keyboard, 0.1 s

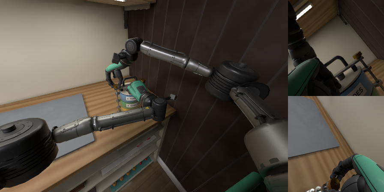R -130 267 445, 1 100 1, -92 0 38, 18, tips 12 29 124, 23 61 125, 6 64 125, -9 40 59, -21 40 53. L -33 297 436, -36 71 61, 37 71 -60, 0, tips 22 -44 80, 17 -51 125, 6 -44 74, -10 -40 66, -23 -39 59. Base. Camera 461, 3 59 81, 100 -5 0

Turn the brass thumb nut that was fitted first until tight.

R> a1 w1 e5 x15
